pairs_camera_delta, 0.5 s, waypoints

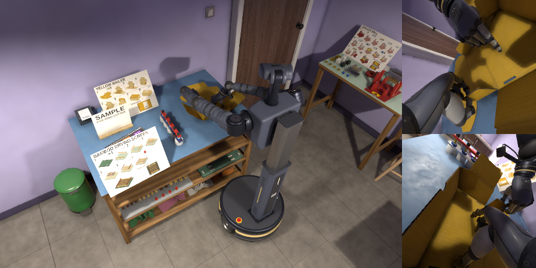R 116 -205 2304, -1 67 74, -96 19 -19, 73, tips 15 -15 121, 15 104 124, 6 44 74, -10 40 66, -21 39 60. L -66 -271 2319, -21 39 89, -82 42 -38, 0, tips 18 -36 106, 20 -52 107, 7 -43 73, -10 -40 66, -21 -39 59. Base. Camera 2397, 0 -67 -74

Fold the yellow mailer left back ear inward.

R: position x=+3 y=+13 z=+13 rotation rx=-0.3 ry=-0.3 rz=-1.2 grip=-15 thumb thumb_x=-3 thumb_y=+7 thumb_z=+1 index index_x=+3 index_y=-12 index_z=+3 middle middle_x=+0 middle_y=+0 middle_z=+0 ring ring_x=+0 ring_y=+0 ring_z=+0 little little_x=+0 little_y=+0 little_z=+0 | L: position x=+0 y=+0 z=+2 rotation rx=-0.2 ry=+0.1 rz=-0.1 thumb thumb_x=+2 thumb_y=-17 thumb_z=-10 index index_x=+2 index_y=+16 index_z=-11 middle middle_x=+0 middle_y=+0 middle_z=-6 ring ring_x=+0 ring_y=+0 ring_z=-6 little little_x=+1 little_y=-1 little_z=-4 | base forward=+0 left=+0 turn_left=+0.0
